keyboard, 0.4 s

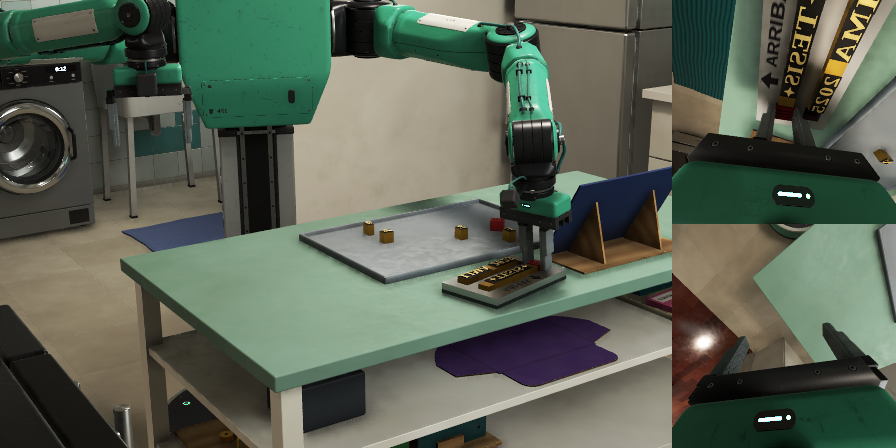R -321 350 1697, 0 100 0, 99 0 12, 110. L 325 557 1613, 9 99 8, -70 0 71, 25. Base. Camera 1450, -1 29 96, 100 2 0

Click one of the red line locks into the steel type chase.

R> d1 f1 s1 L> d1 r15 s1 x25
